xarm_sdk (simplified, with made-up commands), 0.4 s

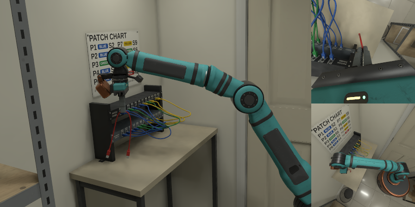R 746 432 272, 0 0 -100, -56 83 0, 5. Camera -175 1374 599, 60 -76 -23, -79 -61 -6
arm.set_servo_cartesian([745.8, 431.9, 272.1, -180.0, -0.1, -146.0])
arm.set_gripper_position(36)

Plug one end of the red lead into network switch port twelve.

arm.set_servo_cartesian([753.1, 417.8, 273.2, -180.0, -0.2, -125.6])
arm.set_gripper_position(48)
